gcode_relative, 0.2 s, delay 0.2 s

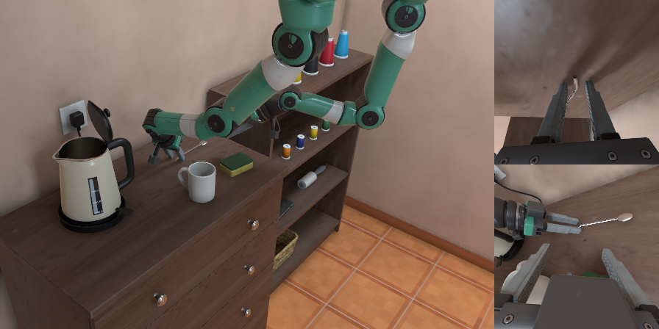R 344 115 119, 60 54 -59, 20 -81 -54, 80. L 454 218 15, 30 -49 -82, 85 53 0, 27. Base. Camera -695 1010 902, 60 -58 -55, -67 -74 5

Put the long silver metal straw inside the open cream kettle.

T2 G91 G1 X0.0 Y0.0 Z0.0 A-0.1 B-0.1 C0.0 S0.0
